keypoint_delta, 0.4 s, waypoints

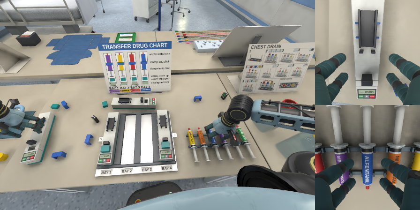R 277 552 243, 0 100 0, -100 0 -6, 42, tips 19 -29 131, 19 30 131, -19 29 131, -19 -29 131. L -592 521 256, 0 100 -1, 97 0 25, 68, tips 19 42 131, 19 -42 131, -19 -42 131, -19 41 131. Base. Camera 611, 0 79 61, 100 0 0

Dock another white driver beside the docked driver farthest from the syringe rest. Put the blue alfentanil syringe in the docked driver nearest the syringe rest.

R500508500486500498514500502t500505500i500495500m500496500r500504500 L500525500505500500495500500i500500500m500501500r500500500 B501500500
